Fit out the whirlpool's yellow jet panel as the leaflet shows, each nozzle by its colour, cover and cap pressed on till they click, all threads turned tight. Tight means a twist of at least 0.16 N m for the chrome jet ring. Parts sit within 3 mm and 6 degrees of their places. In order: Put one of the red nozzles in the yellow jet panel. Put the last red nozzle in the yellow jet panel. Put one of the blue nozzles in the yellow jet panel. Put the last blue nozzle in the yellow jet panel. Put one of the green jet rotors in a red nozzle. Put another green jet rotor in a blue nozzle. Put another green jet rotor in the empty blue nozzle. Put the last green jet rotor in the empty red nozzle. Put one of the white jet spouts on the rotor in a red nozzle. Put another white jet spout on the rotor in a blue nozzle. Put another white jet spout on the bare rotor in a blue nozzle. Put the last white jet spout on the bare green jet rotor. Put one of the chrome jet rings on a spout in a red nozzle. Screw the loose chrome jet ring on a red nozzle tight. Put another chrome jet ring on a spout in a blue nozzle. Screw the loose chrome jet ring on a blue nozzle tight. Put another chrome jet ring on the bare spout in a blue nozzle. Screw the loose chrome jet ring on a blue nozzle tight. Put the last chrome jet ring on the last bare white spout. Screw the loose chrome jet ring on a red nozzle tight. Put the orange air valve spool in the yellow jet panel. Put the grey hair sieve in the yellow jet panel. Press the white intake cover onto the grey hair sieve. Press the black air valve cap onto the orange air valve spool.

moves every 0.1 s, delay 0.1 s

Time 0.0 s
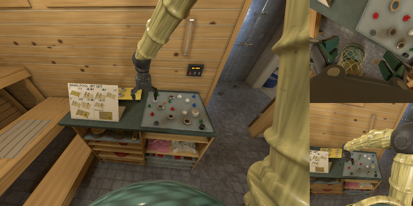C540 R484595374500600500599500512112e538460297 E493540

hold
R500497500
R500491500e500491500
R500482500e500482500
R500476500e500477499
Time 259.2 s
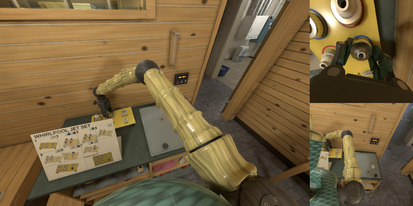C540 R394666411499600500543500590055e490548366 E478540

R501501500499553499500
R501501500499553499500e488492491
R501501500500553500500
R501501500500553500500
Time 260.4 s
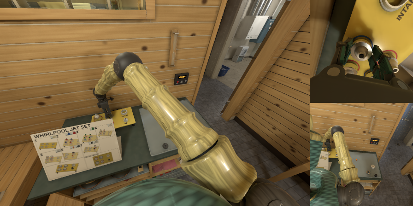C540 R394666411499600500542500409055e473538352 E478540

R502501500499552499500e484498486
R502501500499548499500
R502501500499542499500
R502500500500532499500
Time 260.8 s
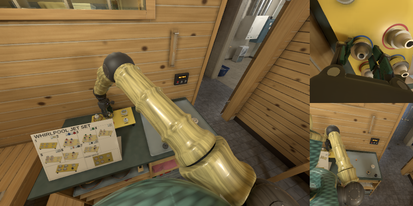C540 R394666411500600500470500404055e466536345 E478540

R502500500500520500500
R502500500500510500500
Re501502502
hold
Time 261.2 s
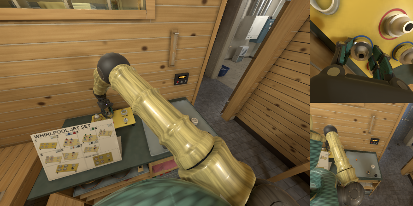C540 R394666411499600500446500416055e463536342 E478540

hold
R502500500500500499512
hold
hold
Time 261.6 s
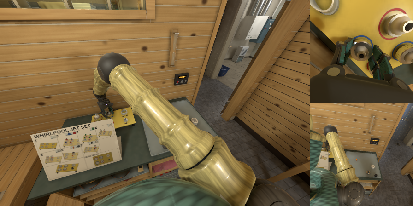C540 R395666411500600500446500416060e463536342 E478540

R500500500499499500500
R499500500500498500500
R499500500500491500500
R499499499500482500500
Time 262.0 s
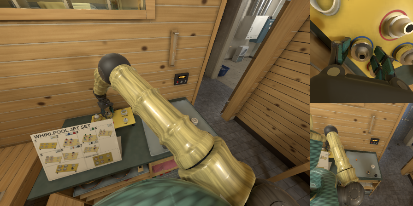C540 R395667411500600500451500413067e463536343 E478540

R500499500500470500500
R500500500500459500500e515502514
R500500500500450500500
R500500500500446500500
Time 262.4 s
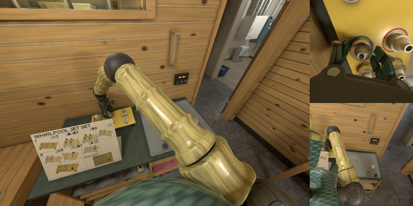C540 R394666411500600500506500400067e469537348 E478540

R500499499500444500500e518505517
R500500499500444500500
R500500500500444501500
R500500500500444500500e519509517
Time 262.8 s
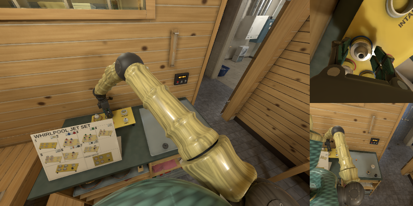C540 R394666411500600500579500438067e476539354 E478540

R500499500500445500500
R500500500499444500500
R500500500500444500500
R500500500500444500500
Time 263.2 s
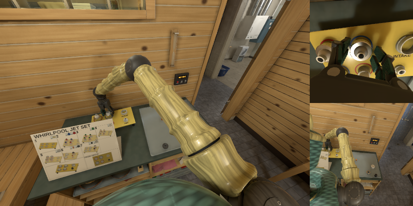C540 R394666411500600500599500517067e483543360 E478540

R500500500500444500500e515513513
R500500500500444500500
R500500500500445500500
R500500499500445500500e513513510
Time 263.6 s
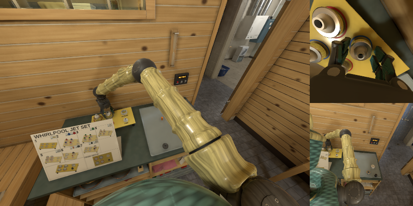C540 R394667411500600500554500584067e488548365 E478540

R499499500500445500500
R500500500500446500500
R500500500500447500500
R500500499500447500500e511512507
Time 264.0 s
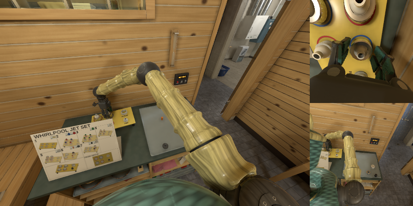C540 R394666411500600500476500597067e493553368 E478540

R500500499500447500500
R500501500500446500500
R500499500500451500500e508509505
R500500500500458500500
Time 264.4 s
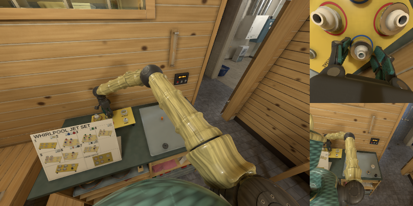C540 R394666411500600500415500552067e497558371 E478540

R500500500500473500500
R500500500500489500500
hold
hold
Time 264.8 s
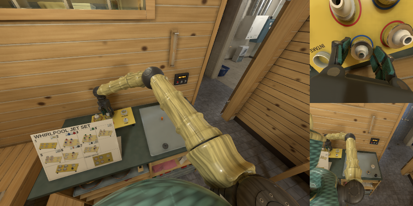C540 R395667411500600500405500530067e498559371 E478540

R500500500500500500483
hold
hold
hold
R500500499500503500500
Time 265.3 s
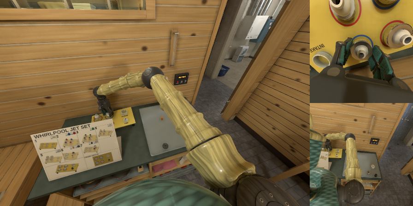C540 R394667411500600500405500530056e498559371 E478540

R500501499500510500493
R500501499500520500504e499499499
R500502499500532500500
R500502499500543500500
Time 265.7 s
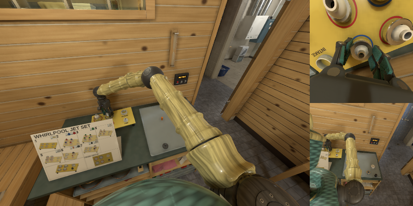C540 R394666411500600500413500550056e497558371 E478540

R500502499500550500500e493492496
R499502499500553500500
R499502500500554500500
R499501500500555500500e490489493
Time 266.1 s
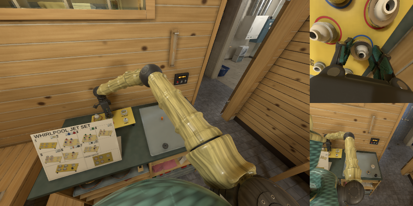C540 R394666411500600500469500595056e493553369 E478540

R499501500500555500500
R499501500500555500500
R499501501500554500500e488492493
R499501501500555500500
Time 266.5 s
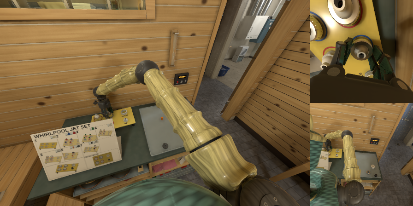C540 R394666411500600500547500588056e489548365 E478540

R499501501500555500500
R499501501500554500500
R499501501500555500500e487491490
R500501502500555500500
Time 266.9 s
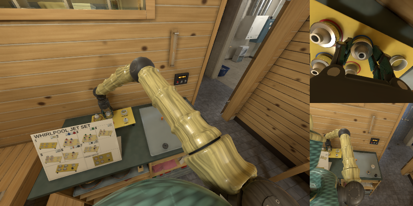C540 R394667411500600500596500527056e484544361 E478540

R500501502500555500500
R500501502500555500500
R501501502501554499500e485493487
R502501502501554499500
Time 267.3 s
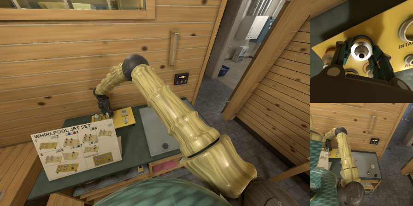C540 R394667411499600499586500449056e477540356 E478540

R502501502500555499500
R502501501500555499500
R502501501500554499500e483495485
R503501501500553499500
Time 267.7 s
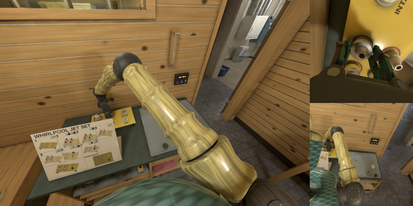C540 R394666411499600500532500405056e472538351 E478540

R503501501500550499500
R502501500500542499500
R502501500500530499500
R502501500500519499500
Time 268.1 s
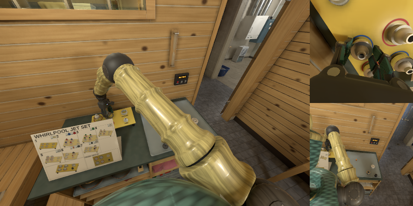C540 R394667411499600500457500410056e464537344 E478540

hold
R502501500500502499500
hold
hold
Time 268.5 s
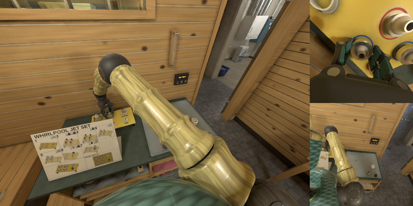C540 R394667411499600500447500415056e463537343 E478540

R502501500500500499511
hold
hold
hold
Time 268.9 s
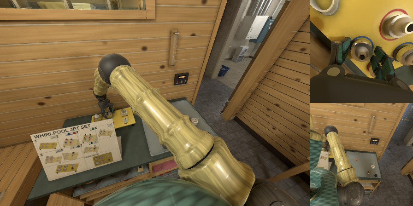C540 R394667411500600500447500415067e463537342 E478540

R500499499500498500500
R500499499500490500500e506500506
R500499500500480500500
R500500500500467500500
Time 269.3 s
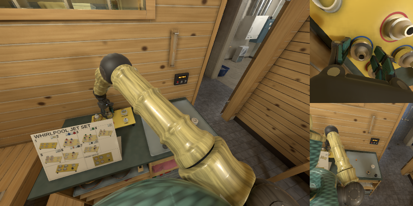C540 R394667411500600500460500408067e465537344 E478540

R500500500500456500500
R500500500500449500500
R500499500500446500500e519505518
R500500500500444500500
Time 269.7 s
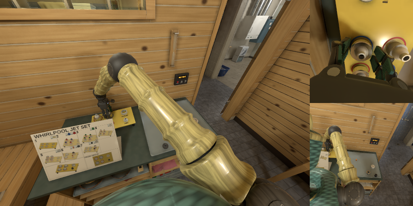C540 R394667411500600500531500405067e471538350 E478540

R500500500499444500500
R500500499500444500500
R500499500500444500500e518509516
R500500499500444500500
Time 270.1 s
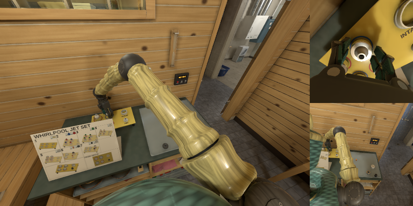C540 R395667411501600500591500459067e479541357 E478540

R500500500500444500500
R500500500500444500500
R500500500500444500500e517513514
R500500500500444500500
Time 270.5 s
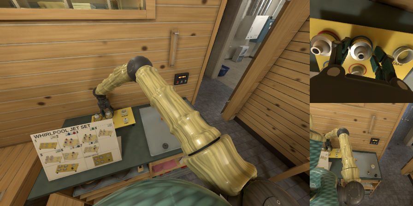C540 R394667411500600501592499540067e485545362 E478540

R501500500499444500500
R500500499499444500500
R499500499500444500500e513512509
R499499500500445501500
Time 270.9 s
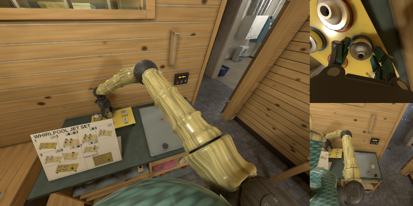C540 R394667411500600500531500595067e491550367 E478540

R501500500500446500500
R500500501500447500500e510513507
R499500499500446500500
R500501500500447500500
